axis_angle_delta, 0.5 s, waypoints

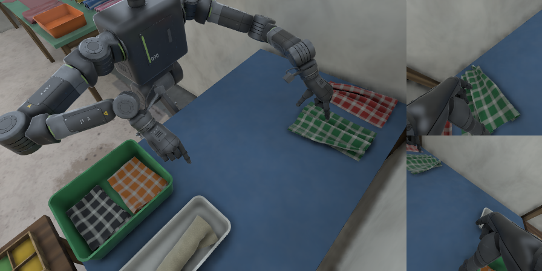R 384 -253 133, -1 12 -99, 100 0 -1, 69, tips 15 -11 123, 15 104 124, 6 44 74, -10 40 66, -22 39 60. L 637 212 88, 0 0 -100, -100 1 0, 69, tips 15 10 124, 15 -104 124, 6 -44 74, -10 -40 66, -22 -39 60. Base. Camera 778 -454 740, -48 39 -79, 74 66 -12

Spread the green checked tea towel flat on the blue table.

right position: 4.4 14.7 -2.8; rotation: 1.00 -0.05 0.00 7.3; thumb: 0.0 0.0 0.0; index: 0.0 0.0 0.0; middle: -0.1 0.0 0.0; ring: 0.0 0.0 -0.1; little: 0.1 0.0 0.0
left position: 5.1 -0.5 -2.4; rotation: -0.05 -0.04 1.00 4.4; gripper: 6.9; thumb: 0.0 0.0 0.1; index: 0.0 0.0 0.0; middle: 0.0 0.0 -0.1; ring: 0.0 0.0 0.0; little: 0.0 0.0 0.0
base: 0.0 0.0 0.0
